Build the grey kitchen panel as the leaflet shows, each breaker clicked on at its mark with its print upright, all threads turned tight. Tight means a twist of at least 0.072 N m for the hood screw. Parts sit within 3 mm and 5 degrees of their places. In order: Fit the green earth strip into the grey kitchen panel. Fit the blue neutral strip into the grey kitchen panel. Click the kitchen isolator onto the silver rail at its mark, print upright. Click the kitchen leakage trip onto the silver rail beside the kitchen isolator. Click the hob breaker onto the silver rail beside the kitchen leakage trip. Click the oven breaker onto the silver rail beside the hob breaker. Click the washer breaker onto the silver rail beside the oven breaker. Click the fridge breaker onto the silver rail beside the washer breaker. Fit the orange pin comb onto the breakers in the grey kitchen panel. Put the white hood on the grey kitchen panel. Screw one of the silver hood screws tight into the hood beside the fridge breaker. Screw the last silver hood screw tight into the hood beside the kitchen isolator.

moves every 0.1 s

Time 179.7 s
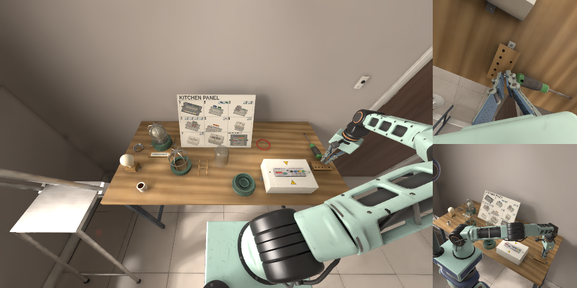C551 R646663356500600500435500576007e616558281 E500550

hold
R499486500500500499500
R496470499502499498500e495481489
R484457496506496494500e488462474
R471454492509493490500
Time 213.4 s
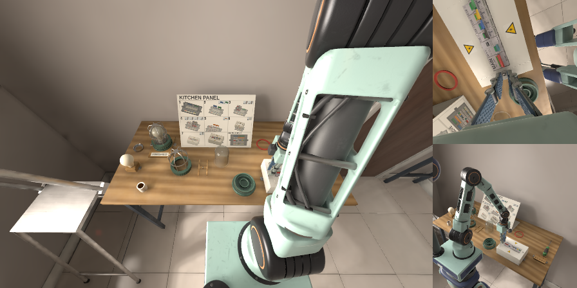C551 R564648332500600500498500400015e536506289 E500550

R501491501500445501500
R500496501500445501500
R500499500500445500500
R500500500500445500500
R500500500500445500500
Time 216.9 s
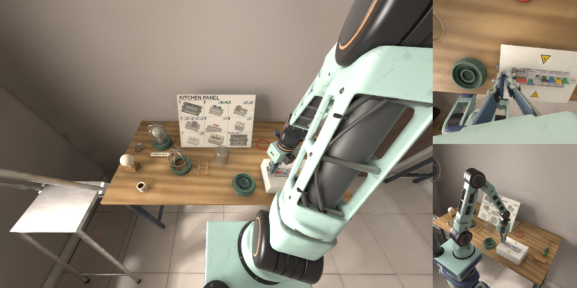C551 R565650332500600500597500524008e544507289 E500550

R500502499499556500500
R499502499500557500500
R499502499500557500500e486502507
R499502499500556500500
R499502499499556500500
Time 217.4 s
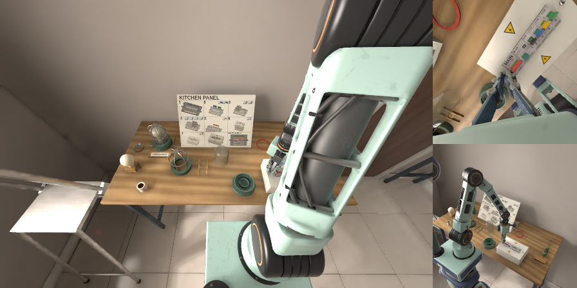C551 R565650332500600500571500429008e538507291 E500550

R499502499500557500500
R499502499500557500500
R499502499500557500500
R499502499499553500510
R499502499499534500505
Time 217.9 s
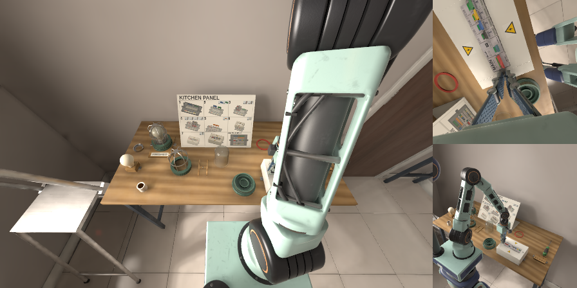C551 R565650333500600500477500403008e531509294 E500550

R499502499500513500500
R500503500
R500503500500498500503
R500502500500483500500
R500501500500465500500
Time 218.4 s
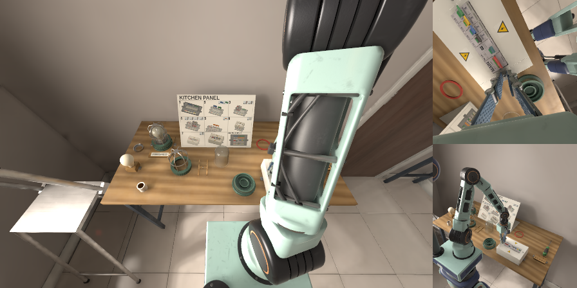C551 R565650332500600500477500403015e531508294 E500550

R500501500500457500500
R500500500500459500500
R500500500500474500500
R500500500500490500500
hold
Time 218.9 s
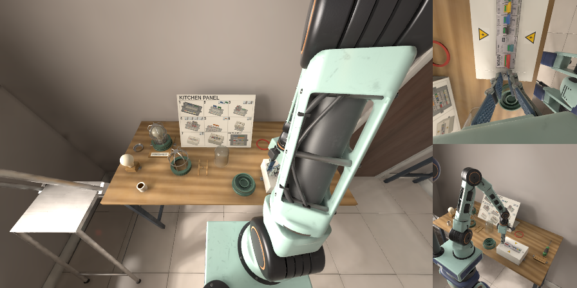C551 R565650332500600500532500405015e535507292 E500550

hold
R500501500
R500502500
R500500500
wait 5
R501500501499500500492
R501500501499500500492
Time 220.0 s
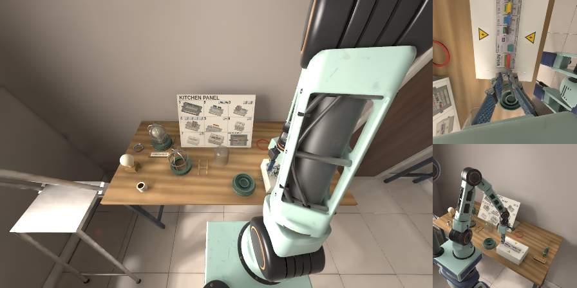C551 R565650332500600500532500405014e535508292 E500550

R500500500500500500486
R500500500
hold
hold
hold
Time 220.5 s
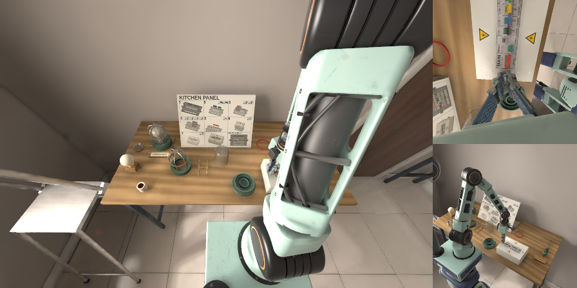C551 R565650332500600500532500405008e535508292 E500550

hold
R500500500500508500500
R500500500500515500500
R500500500500499500500
hold
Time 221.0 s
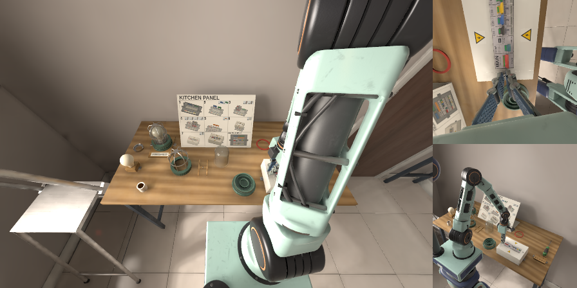C551 R565650332500600500521500402008e535508293 E500550

hold
hold
hold
R500500500500513500500
R500500500500526500500
R500500500500531500500
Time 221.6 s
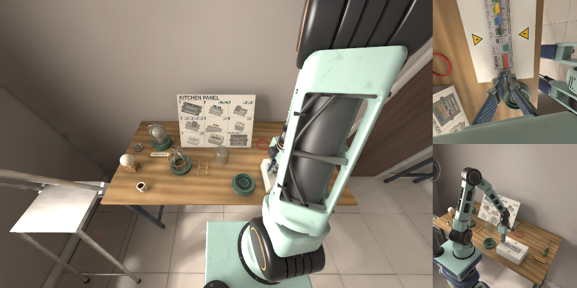C551 R565650332500600500510500401008e534508293 E500550

R499500500500530500510
R499500500500519500505
hold
hold
hold
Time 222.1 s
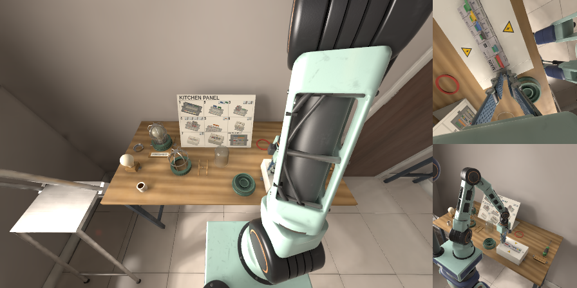C551 R565650332500600500481500402013e532508294 E500550

hold
R502486500501500499500
R505472501501500499516
R515466506503500498500
R527467513506500496533
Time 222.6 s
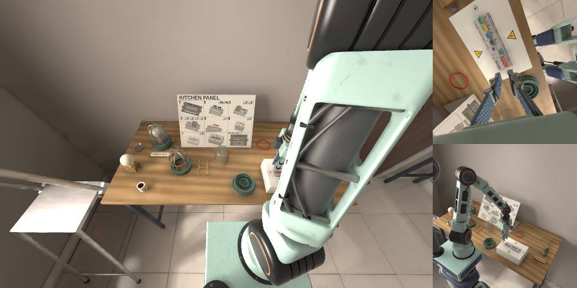C551 R569638335502600504482504402026e533505284 E500550

R535469517507500495500
R538470517508500494530
R538471517508500494500
R537472517508500494518
R533475515507500495500
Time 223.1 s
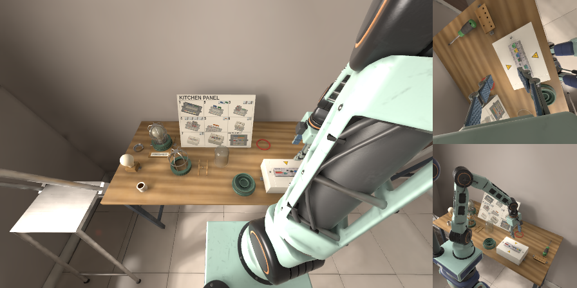C551 R589622344512598519483521404073e537502275 E500550

R527479513506500495512
R521484510504500496500
R515488508503500497500
R508494504
R503498501
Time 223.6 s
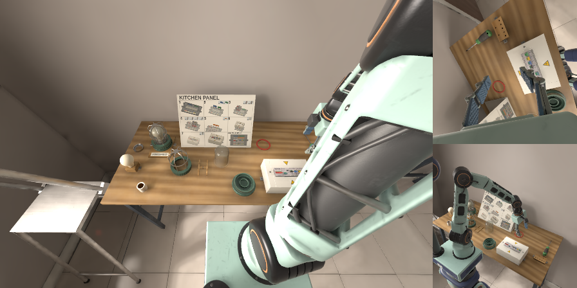C551 R598616348516596524484527405080e538502274 E500550

hold
hold
hold
hold
hold
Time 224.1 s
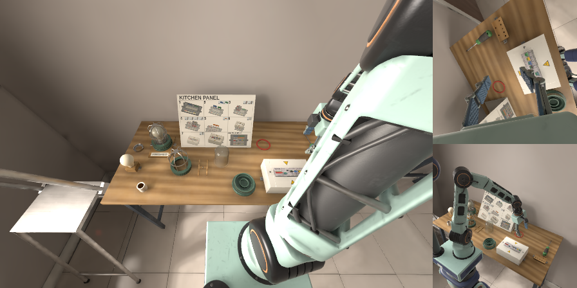C551 R598616348517596524484527405080e538502274 E500550

hold
hold
hold
hold
hold
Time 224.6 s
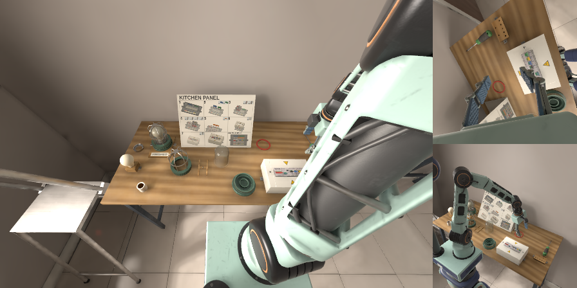C551 R598616348517596524484527405080e538502274 E500550

done
